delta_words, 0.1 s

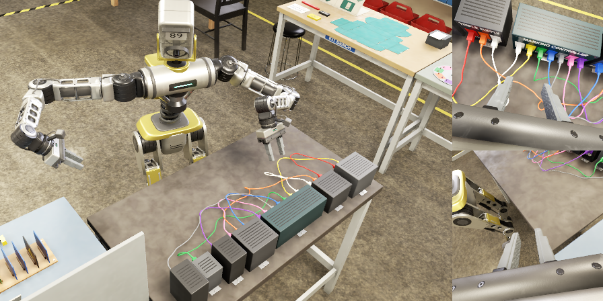R -437 1061 1126, 68 70 20, 29 0 -96, 26. L 281 1099 1274, 33 87 -38, -75 -1 -67, 50. Base. Camera 1289, 5 65 76, 100 -8 0

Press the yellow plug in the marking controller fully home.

done
